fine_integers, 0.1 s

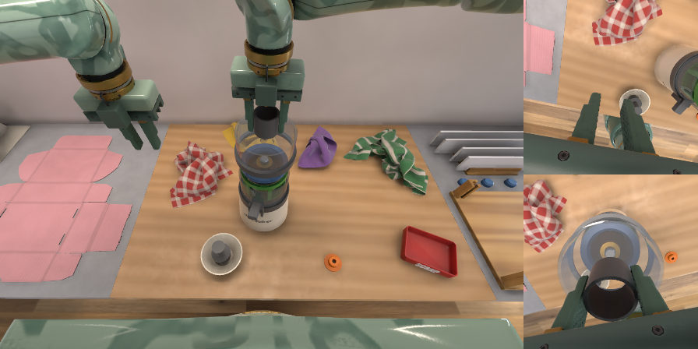R 451 -8 356, 0 1 -100, -8 -100 -1, 47. L 427 226 332, 0 0 -100, 1 -100 0, 25. Base. Head 0 54. Camera 114 1 661, 58 0 -81, 0 -100 0
45136,-823,35586,-31297,1277,-15,4736,42737,22626,33232,31368,107,39,2513,0,0,0,-17,9500

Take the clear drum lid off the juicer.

45583,-4099,37441,-31135,3457,-18,3705,43184,19447,32483,31383,90,42,2513,9,21,0,-10,9499
